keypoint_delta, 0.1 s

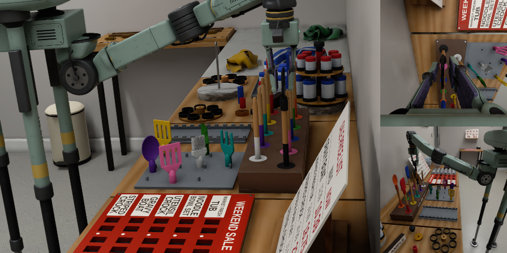R 187 387 1461, 0 100 0, -98 0 21, 24. Base. Camera 655, -3 31 95, 100 8 0

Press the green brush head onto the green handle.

R500492500 B500500500
